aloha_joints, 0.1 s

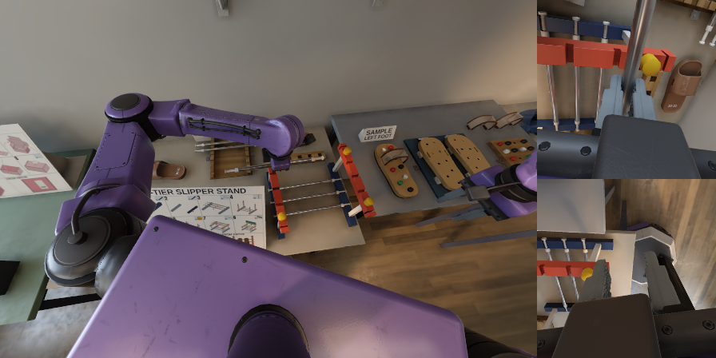R joints 98 92 93 125 -42 -123 128, 379 -380 322, 0 0 -100, -78 -62 0, 40. L joints 84 37 90 122 -70 -116 -120, 420 88 238, 21 11 -97, 87 43 24, 13. Torso joints 836. Base. Head 17 63. Camera 110 18 751, 43 13 -89, 30 -96 0
[1.471, 0.648, 1.572, 2.132, -1.213, -2.028, -2.097, 0.13, 1.704, 1.613, 1.627, 2.189, -0.725, -2.141, 2.228, 0.43, 0.836, 0.000, 0.000, 0.000, 0.300, 1.100]

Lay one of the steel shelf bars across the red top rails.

[1.419, 0.588, 1.534, 2.104, -1.291, -1.976, -2.078, 0.00, 1.704, 1.612, 1.628, 2.191, -0.724, -2.142, 2.231, 0.43, 0.836, 0.000, 0.000, 0.000, 0.297, 1.099]
